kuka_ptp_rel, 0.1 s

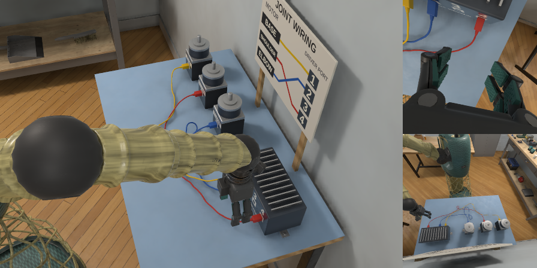R joints 164 45 -16 109 -50 -49 28, 584 -606 150, 1 0 -100, -41 -91 0, 74. Torso joints 641. Camera 103 -985 1113, 46 49 -74, 74 -67 1

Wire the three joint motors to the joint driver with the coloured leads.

PTP_REL {A1 1.44, A2 -2.01, A3 -1.63, A4 1.33, A5 2.33, A6 0.75, A7 -1.50}
GRIP(111.6)
